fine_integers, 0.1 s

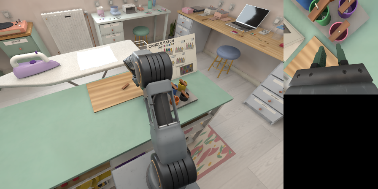R 525 -147 114, -25 -35 -90, -82 57 1, 31. Base. Head -26 48. Camera 11 132 687, 60 -29 -74, -44 -90 0
52481,-14707,11393,12734,-24169,2765,3146,0,0,0,-4546,8380

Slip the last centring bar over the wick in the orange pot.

56987,-12447,10600,16479,-22039,3690,3146,0,-7,0,-4550,8378
